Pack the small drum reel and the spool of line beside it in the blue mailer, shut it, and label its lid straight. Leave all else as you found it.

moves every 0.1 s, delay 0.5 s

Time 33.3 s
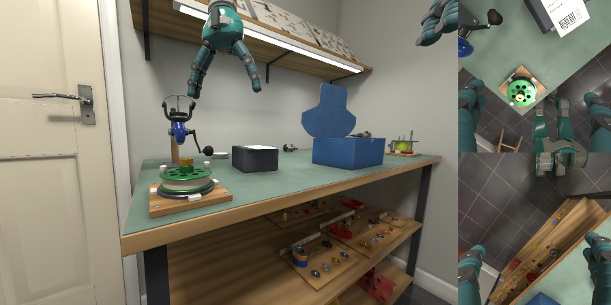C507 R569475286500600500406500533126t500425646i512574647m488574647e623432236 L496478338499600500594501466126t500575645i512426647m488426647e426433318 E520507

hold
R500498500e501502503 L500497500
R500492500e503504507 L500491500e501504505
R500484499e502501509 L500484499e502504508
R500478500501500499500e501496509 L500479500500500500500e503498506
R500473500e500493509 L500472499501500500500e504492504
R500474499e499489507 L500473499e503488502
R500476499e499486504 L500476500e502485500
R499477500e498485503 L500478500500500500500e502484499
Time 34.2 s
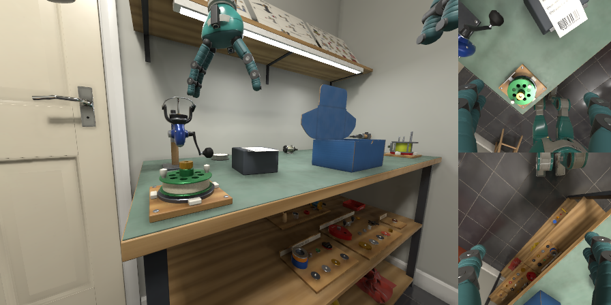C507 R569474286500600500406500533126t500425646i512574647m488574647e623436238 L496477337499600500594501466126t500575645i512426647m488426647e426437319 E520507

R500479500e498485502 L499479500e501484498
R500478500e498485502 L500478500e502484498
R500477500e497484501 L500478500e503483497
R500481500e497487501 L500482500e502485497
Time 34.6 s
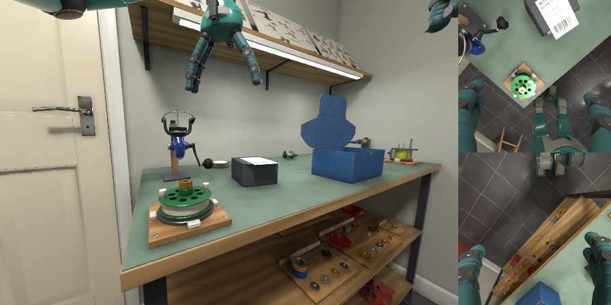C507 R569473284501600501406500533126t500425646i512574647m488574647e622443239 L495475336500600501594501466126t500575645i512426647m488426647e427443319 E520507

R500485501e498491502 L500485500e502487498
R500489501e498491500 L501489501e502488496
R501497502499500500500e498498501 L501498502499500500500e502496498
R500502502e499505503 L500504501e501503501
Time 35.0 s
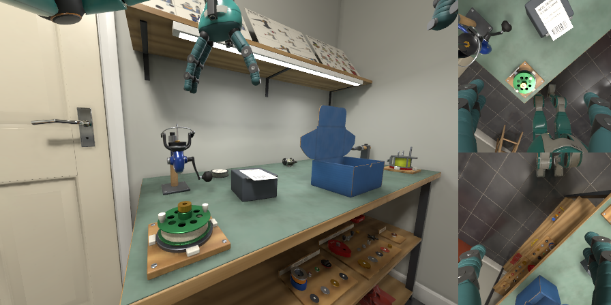C507 R568473283501600501406500533126t500425646i512574647m488574647e621446239 L495475335500600501594501466126t500575645i512426647m488426647e428446317 E520507

R500503501 L500503501
hold
hold
L500498499
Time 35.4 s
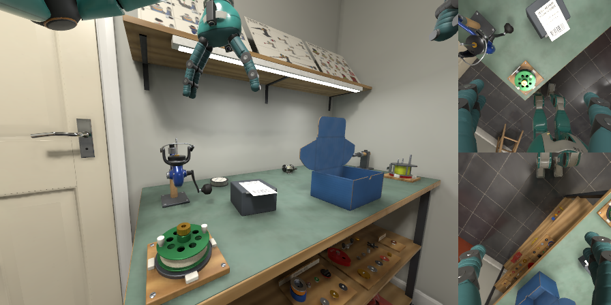C507 R568480282500600500406500533126t500425646i512574647m488574647e619453238 L494482334500600500594500466126t500575645i512426647m488426647e428451314 E520507

R500499500
L501500498499501499500
L503501495497502498500
L504502493496503496500e498500500
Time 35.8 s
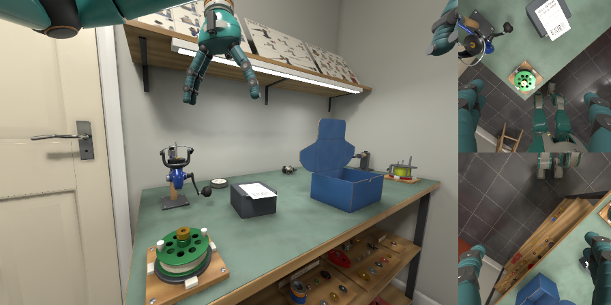C507 R568479282500600500406500533126t500425646i512574647m488574647e619453239 L494482334500600500594500466126t500575645i512426647m488426647e428451315 E520507

L506503490494504494500e494500499
L507503486493504493500e493501499
L508503483491505491500e492502499
L510502480489506489500e489502498
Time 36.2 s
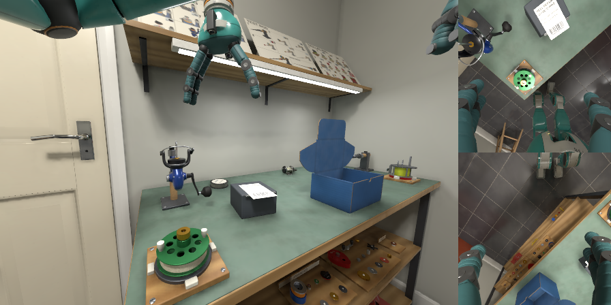C507 R568479282500600500406500533126t500425646i512574647m488574647e619453239 L495482333502600497593497464126t500575645i512426647m488426647e428452315 E520507

L511501478488506488500e489502498
L512498475486505486500e486502497
L513494473484504484500e486503497
L514490472483503483500e485502496
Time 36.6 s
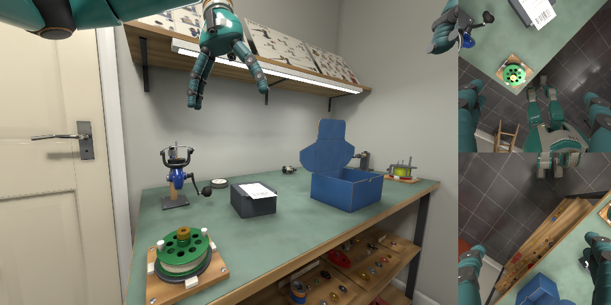C507 R568479282500600500406500533126t500425646i512574647m488574647e619453239 L499484327511598487590484460126t500575645i512426647m488426647e425452314 E520507

L514486472482502481500e484504496
L514482474481499480500e483503495
L514476477481497479500e482503494
L514471482479494479500e483503494
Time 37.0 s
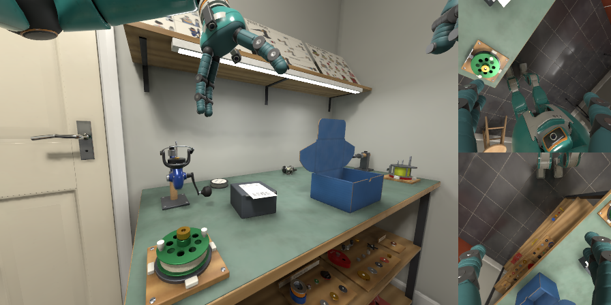C507 R568479282500600500406500533126t500425646i512574647m488574647e619453239 L504483315529589465581457459126t500575645i512426647m488426647e420453313 E520507

L514467490478490479500e482503493
L514464499477486480500e482505493
L514461510476482481500e482504492
L513462523475478483500e481504491
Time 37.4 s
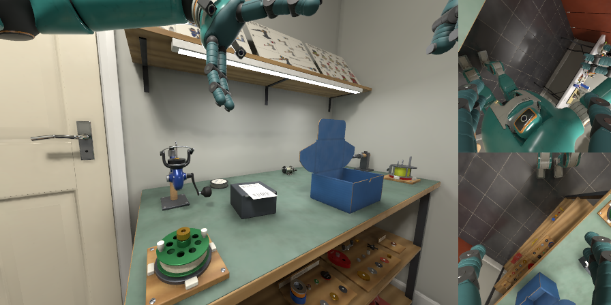C507 R568479282500600500406500533126t500425646i512574647m488574647e619453239 L512474303553564444563426476126t500575645i512426647m488426647e412454311 E520507

L510465535474474485500e483503491
L507473545473472489500e484506492
L502479551473471492500e486503492
L498489555473471495500e488503493
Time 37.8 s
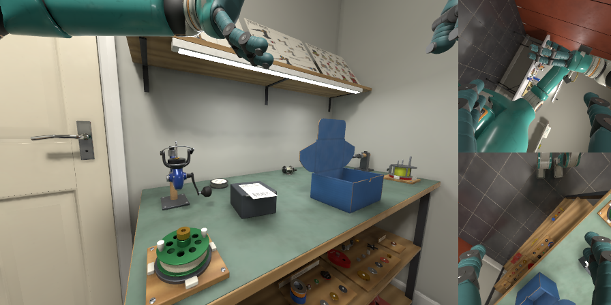C507 R568479282500600500406500533126t500425646i512574647m488574647e619453239 L519457302579523443538409516126t500575645i512426647m488426647e404456308 E520507

L494496556473472497500e490503494
L489502554474473499500
L485510551474474500500
L481517548474475501500
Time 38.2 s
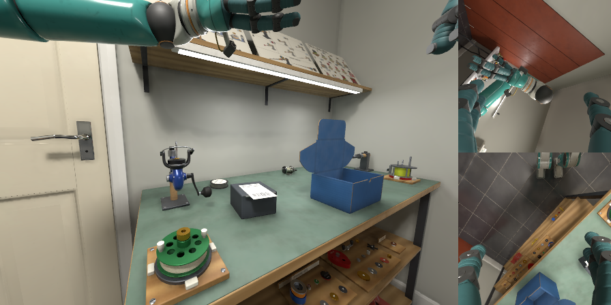C507 R568479282500600500406500533126t500425646i512574647m488574647e619453239 L522444322597491479506420560126t500575645i512426647m488426647e398457304 E520507

L477522543475477502500
L475525536476478502500e495501496
L474528530476479503500e495504497
L473530523477480504500e496502497
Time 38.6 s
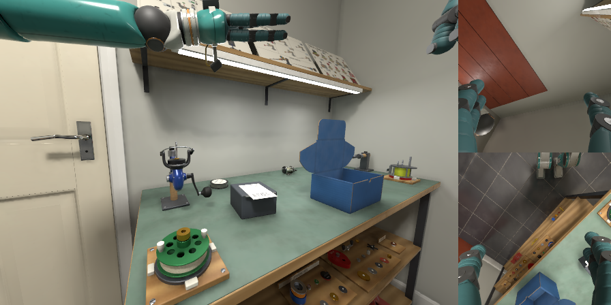C507 R568479282500600500406500533126t500425646i512574647m488574647e619453239 L518445347597489524474450583126t500575645i512426647m488426647e394459302 E520507

L473530518479482504500e496502497
L474530513481484504500e496501497
L475530508483486505500e496502497
L476526504484487505500
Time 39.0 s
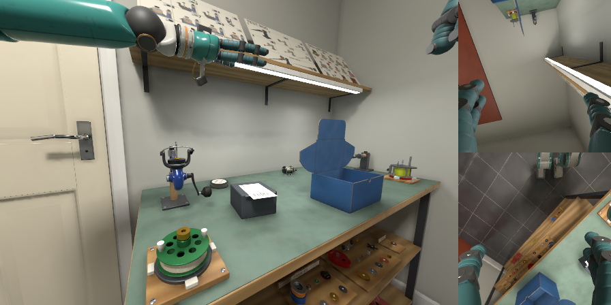C507 R568479282500600500406500533126t500425646i512574647m488574647e619453239 L507456364583508555447481582126t500575645i512426647m488426647e391459300 E520507

L479525501486488505500
L482521499488490504500
L484518498489492503500
L486514498491494503500e498502498
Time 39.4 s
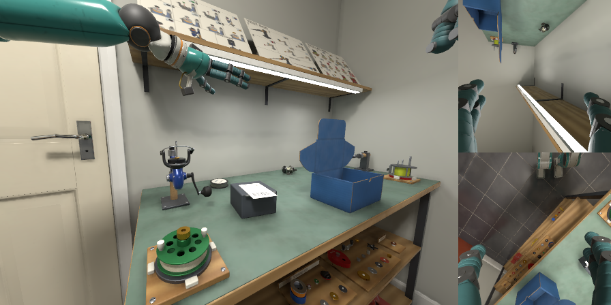C507 R568479282500600500406500533126t500425646i512574647m488574647e619453239 L495470371566531568428500569126t500575645i512426647m488426647e389460298 E520507

L490511498494495503500e499502500
L493507498496497502500e500502500
L496504499498498501500
hold
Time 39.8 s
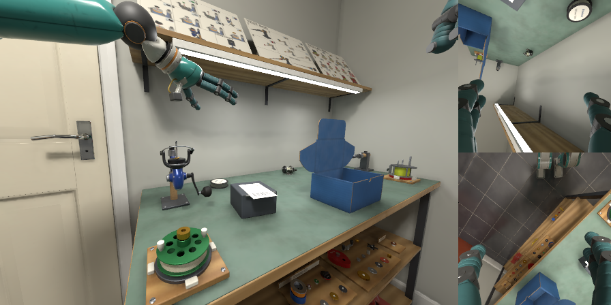C507 R568479282500600500406500533126t500425646i512574647m488574647e619453239 L485481370551550570417508555126t500575645i512426647m488426647e388459297 E520507

hold
hold
B501499500
B502497502
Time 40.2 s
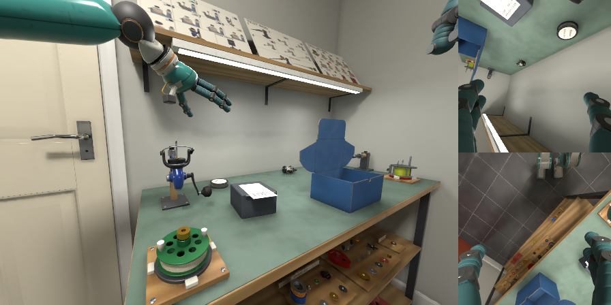C507 R568479282500600500406500533126t500425646i512574647m488574647e619453239 L482484370547555569415509551126t500575645i512426647m488426647e388460297 E520507

B504494503
B507491505
B509489506
B511486508
B513483509
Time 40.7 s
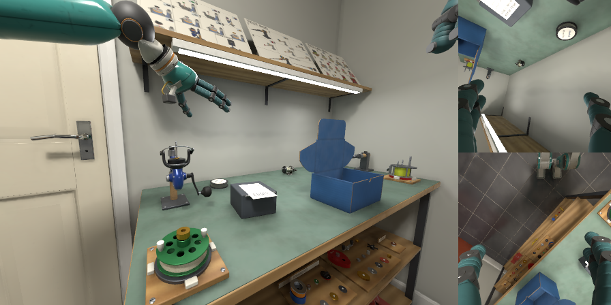C507 R568479282501600500406500533126t500425646i512574647m488574647e619453239 L482484370547555569414509551126t500575645i512426647m488426647e388460297 E520507

L501500500 B515480511
B517478512
B519476513
B521474514
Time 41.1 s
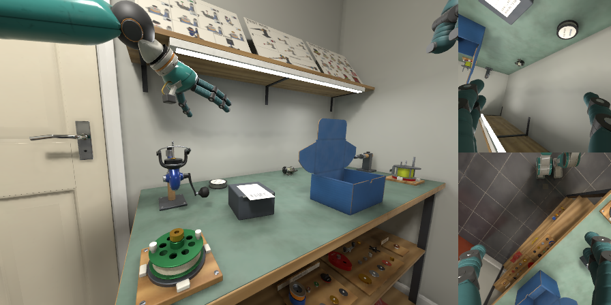C507 R568479282501600500406501533126t500425646i512574647m488574647e620453239 L482484370547555569415509551126t500575645i512426647m488426647e388460297 E520507

B522472516
B524470517
B525468518
B526467518
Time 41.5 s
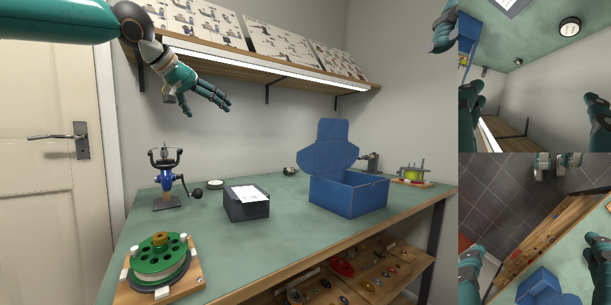C507 R568479282501600500406500533126t500425646i512574647m488574647e619453239 L482484370547555569415509551126t500575645i512426647m488426647e388460297 E520507

B527466519
B529464520
B529463520
B529463520
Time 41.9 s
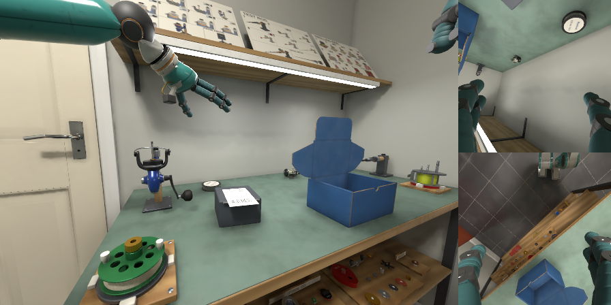C507 R568479282501600500406500533126t500425646i512574647m488574647e617453237 L482484370547555569415509551126t500575645i512426647m488426647e386460297 E520507

B530462521
B531462521
B531462521
B530462521
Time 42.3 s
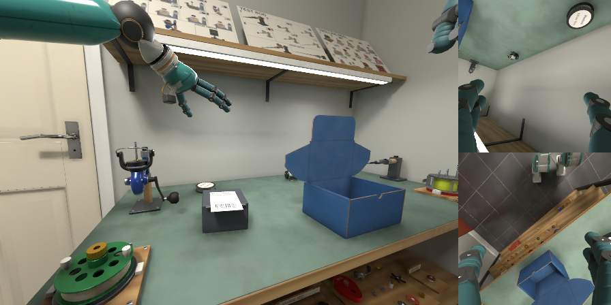C507 R568479282501600500406500533126t500425646i512574647m488574647e619453239 L482484370547555569415509551126t500575645i512426647m488426647e388460297 E520507

B530462521
B530463521
B529463521
B528464520
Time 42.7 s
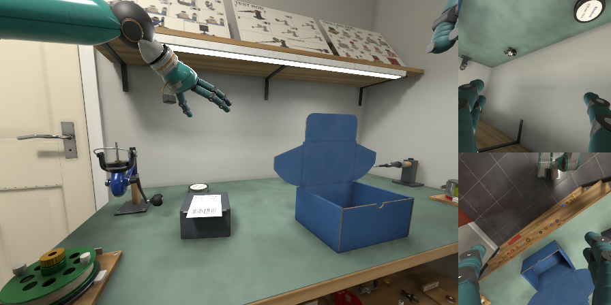C507 R568479282501600500406500533126t500425646i512574647m488574647e617453237 L482484370547555569415509551126t500575645i512426647m488426647e386460297 E520507

B527466519
B526467518
B525468517
B524470516
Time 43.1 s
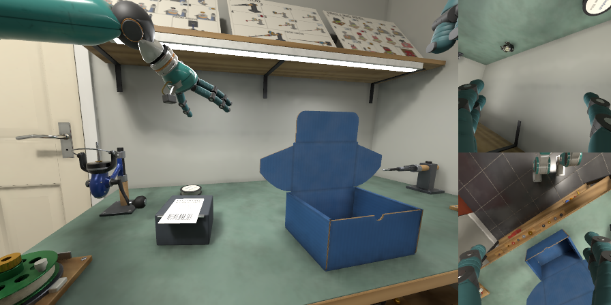C507 R568479282501600500406500533126t500425646i512574647m488574647e619453239 L482484370547555569415509551126t500575645i512426647m488426647e388460297 E520507

B522472516
B520474515
B519476513
B517479512
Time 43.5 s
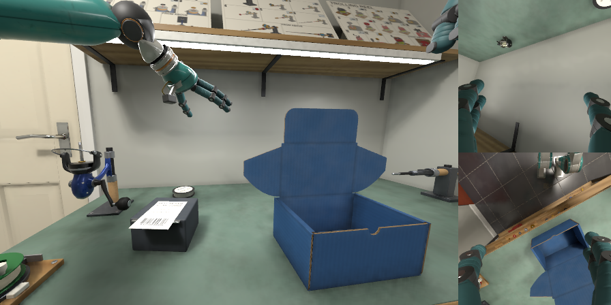C507 R568479282501600500406500533126t500425646i512574647m488574647e617453238 L482484370547555569415509551126t500575645i512426647m488426647e386460297 E520507

B515481511
B513483509
B511486507
B508489506
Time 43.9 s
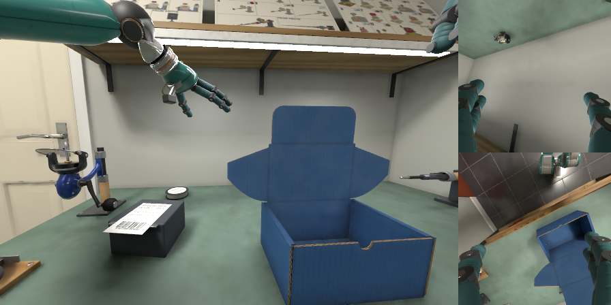C507 R568479282501600500406500533126t500425646i512574647m488574647e619453239 L482484370547555569415509551126t500575645i512426647m488426647e388460297 E520507

B506491505
B504494503
hold
hold
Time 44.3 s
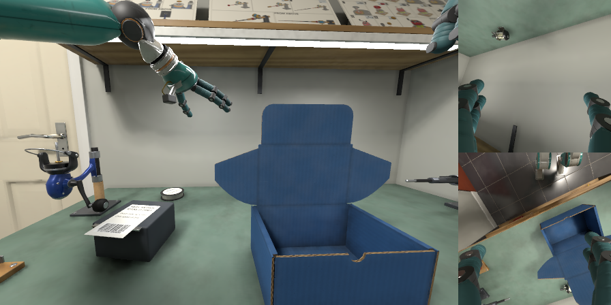C507 R568479282500600500406500533126t500425646i512574647m488574647e619453239 L482484370547555569414509551126t500575645i512426647m488426647e387460297 E520507

hold
hold
hold
hold
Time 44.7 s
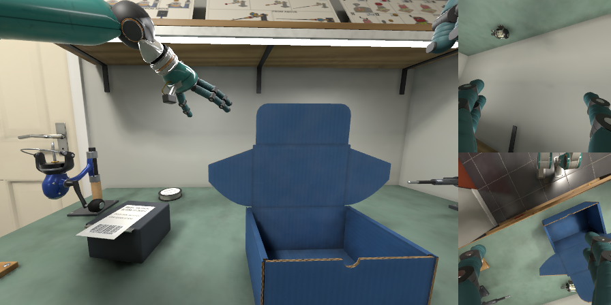C507 R568479282500600500406500533126t500425646i512574647m488574647e619453239 L482484370547555569414509551126t500575645i512426647m488426647e387460297 E520507

hold
hold
E490507
E467522
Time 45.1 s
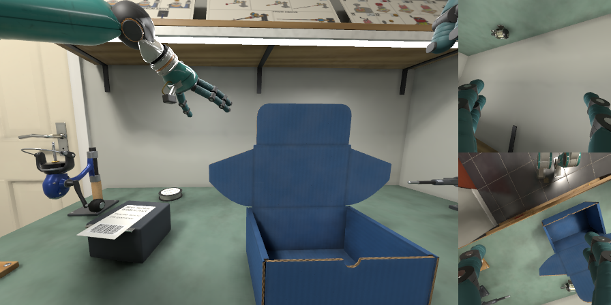C507 R568479282500600500406500533126t500425646i512574647m488574647e619453239 L482484370547555569415509551126t500575645i512426647m488426647e388460297 E520507

E440539
E426548
E435543
hold
hold
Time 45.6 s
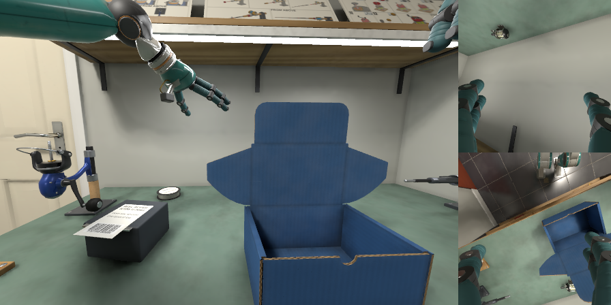C509 R566478285500600500404500529126t500425646i512574647m488574647e619452244 L476483369544555571412509547126t500575645i512426647m488426647e385460292 E517509

hold
hold
hold
hold
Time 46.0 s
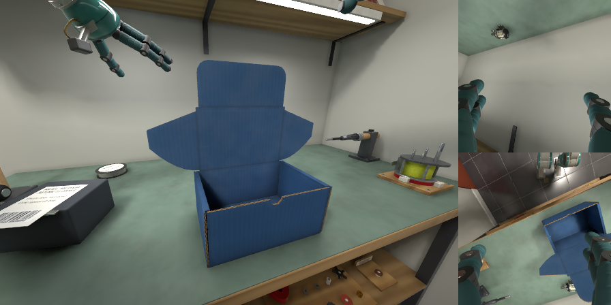C519 R546474301500600500400500501126t500425646i512574647m488574647e609448277 L437479356522555581403509520126t500575645i512426647m488426647e371455256 E501520

hold
R508502501501510500500t500506500i500494500m500494500e508492490 L491512502494496497500t500495500i500505500m500505500
R517504503501520500500t500512500i500488500m500488500e517484479 L481526505487491495500
R524506504502528500500e521480471 L473537508482487493500t500495500i500505500m500505500e501503505
R528507505502534500500t500510499i500490499m500490499e520486471 L468543509479484492500t500496500i500504500m500504500e505509511
R529507505502536501500t500507500i500489500m500489500e519496475 L466545510478482492500t500497501i500502501e507513515
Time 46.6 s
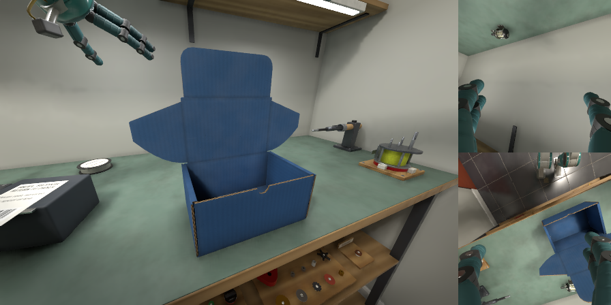C520 R545474301500600500400500499126t500425646i512574647m488574647e608448278 L435479355521555581402509519126t500575645i512426647m488426647e371455254 E500520

R529507505503536501500t500506500i500489500m500489500 L465547510478481493500t500488503i500510502m500510502
R530508505503536501500t500505500i500488500m500488500 L464546511479480495500t500499500i500502500m500501500
R530508506503537501500t500506500i500491500m500491500 L464546510479479497500t500490502i500509502m500508502
R530507505502537501500t500507500i500496500m500496500 L465545510480478498500t500505498i500496499m500496499
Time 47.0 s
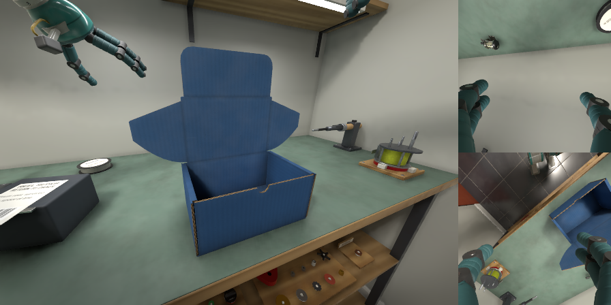C520 R557476304501600503411500545104t500439646i512560647m488560647e617441267 L422497358512575565403523493119t500568646i512433647m488433647e372457258 E500520

R529507505503535501500t500508500i500497500m500497500 L465544510482478500500i500496499
R525507505503531501500t500501500i500498500m500498500 L469541509484480501500i500495498
R522506504502528502500t500509500i500489499m500489499 L474536508486482502500
R522505504502527502500t500503500i500499500m500499500 L478533507489484503500
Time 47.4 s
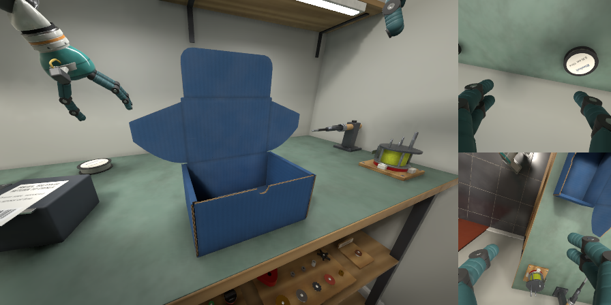C520 R570480306502600506449496586085t500445646i512547647m488547647e624442258 L406518362502592540413521456106t500562648i512439648m488438648e377464267 E500520

R526506505503531502500i500498500m500498500 L486531505492487503500
R529507505504534502500i500504500m500504500 L492526502495491502500
R529507505504535503500 L496514501498496501500
R527506505503534503500t500501500
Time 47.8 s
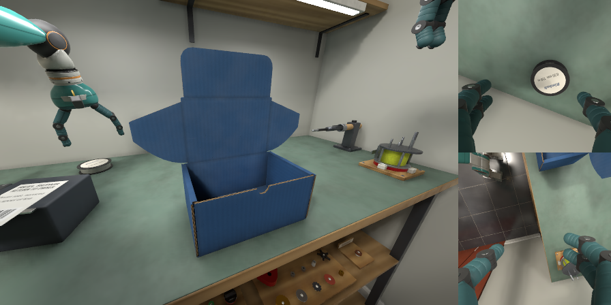C520 R580482308503600508489492599077t500450646i512544647m488544647e628443250 L394534365494598519428509431115t500567646i512435647m488434647e390472279 E500520

R522505503503527503500
R515504503502518502500 L500500500
R508502501501509501500
R502501500
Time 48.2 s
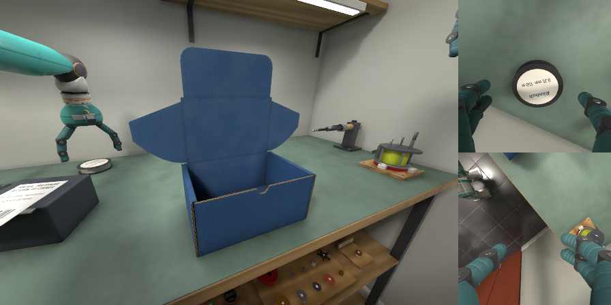C520 R594486311505599512545488589074t500453646i512544646m488544646e632445243 L390544366490599509438500422116t500567646i512434647m488434647e400478286 E500520

hold
hold
L497507501t500494500i500505500m500504500
L495514502
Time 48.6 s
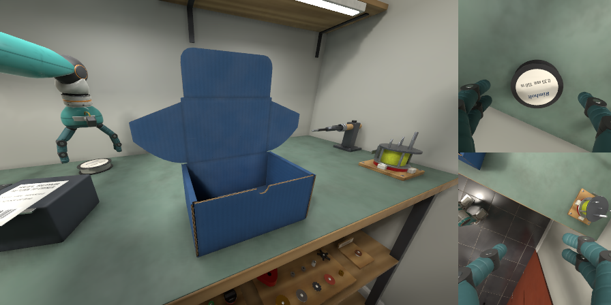C520 R600487311505599513564487576073t500454646i512544646m488544646e633445240 L390544366489599509438500422116t500567646i512434647m488434647e400478286 E500520

L494518502499500500500i500505500
L494517502t500498500i500505500m500504500
L495516502t500499500i500505500
L495514502t500499500i500505500m500504500
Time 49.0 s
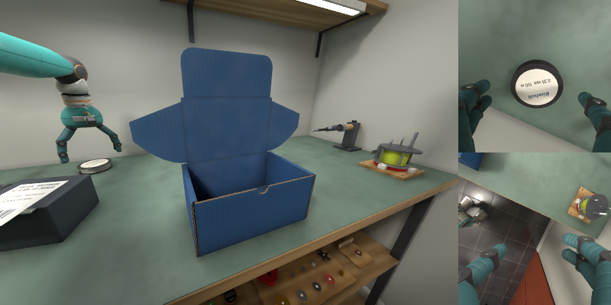C520 R600487311505599513564487576073t500454646i512544646m488544646e633445240 L389546366489599509438500422111t500565646i512437647m488436647e400479286 E500520

L497509501t500497500i500505500m500504500
Lt500497500i500505500
Lt500497500i500505500m500504500
Lt500497500i500505500m500504500
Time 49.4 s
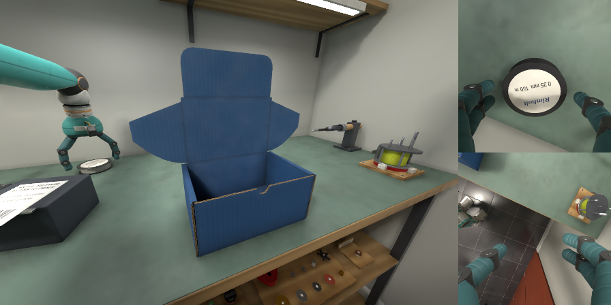C520 R600487311505599513564487576073t500454646i512544646m488544646e633445240 L386554367490599508438500422103t500561646i512442647m488440647e407483289 E500520

Lt500497500i500505500m500504500
Lt500496500i500505500m500504500
Lt500496500i500505500m500504500
Lt500496500i500505500m500504500
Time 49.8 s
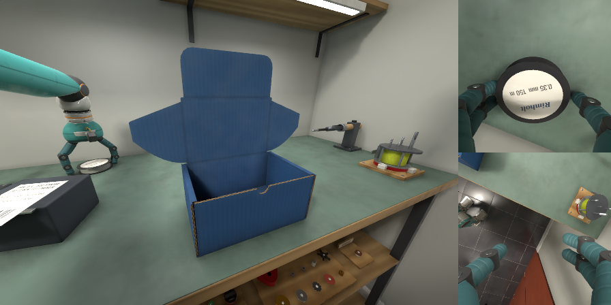C520 R600487311505599513564487576073t500454646i512544646m488544646e633445240 L386555367489599508438500422096t500558646i512447646m488444647e410484291 E500520

Lt500501500i500501500m500504500
Lm500504500
Lm500504500
Lm500504500
L500498500m500505500
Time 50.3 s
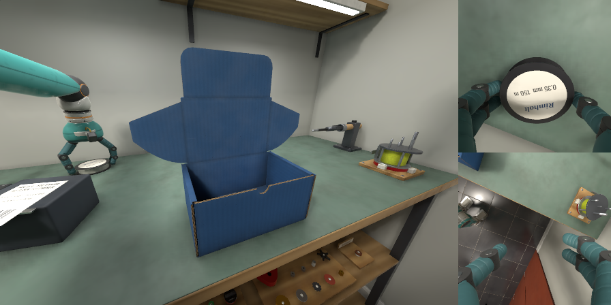C520 R600487311505599513564487576073t500454646i512544646m488544646e633445240 L386555367489599508438500422087t500556646i512452646m488451647e410484291 E500520

L500492500
L499485500t500493500i500503500m500501500
L500481501t500487500i500507500m500504500
L501480500t500482500i500511500m500509499
L506481494t500483500i500512500m500511499e474486488
L510483487500501500500t500483500i500513500m500513499e465485482
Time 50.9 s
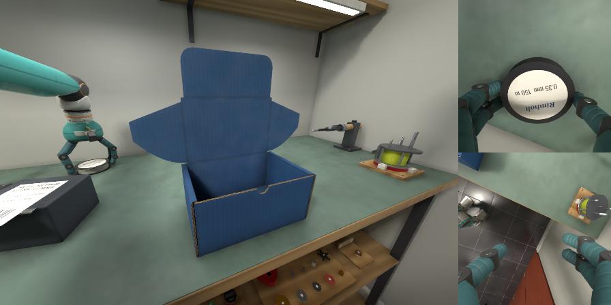C520 R600487311505599513564487576073t500454646i512544646m488544646e633445240 L386554367489599508438500422086t500557646i512452646m488455647e409483290 E500520

L513485481500502500500
L519484475500502500500
L525484469499502500500
L528483464499503499500
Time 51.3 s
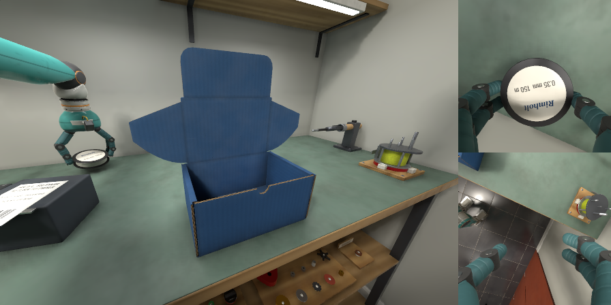C520 R600487311505599513564487576073t500454646i512544646m488544646e633445240 L387545366489599509438500422083t500553645i512452646m488454647e401478287 E500520

L529484461500504499500
L530485460500504499500
L531486460499503499500e485485482
Re499497500 L531487459499504499500
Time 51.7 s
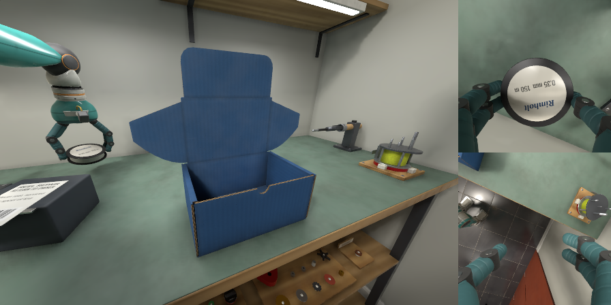C520 R600487311505599513564487576073t500454646i512544646m488544646e633445240 L395538355489599509436499423082t500553645i512453646m488455647e387472277 E500520

L531487459499504500500
L531487460499504500500
L531490460499504499500
L533489461499504499500
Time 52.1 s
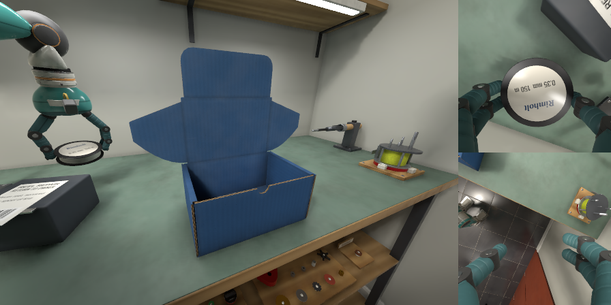C520 R600487311505599513564487576073t500454646i512544646m488544646e633445240 L409531335490599510431500427082t500553645i512453647m488455647e377466267 E500520

L534490462499505499500
L536491464500505500500
L538492465500505500500
L541493469499505499500
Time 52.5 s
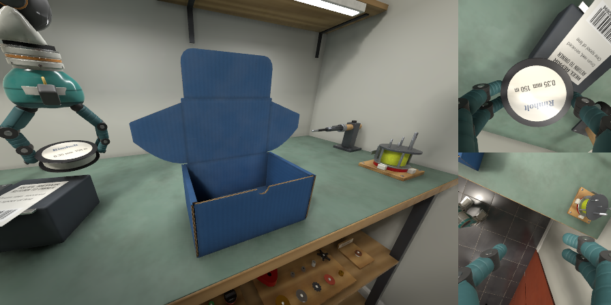C520 R600487311505599513564487576073t500454646i512544646m488544646e633445239 L421527319490599510428500431082t500553645i512453647m488455647e374462261 E500520

L543494473499505499500
L547497480499505500500e529502534
L550499488499505500500
L551500497499506500500
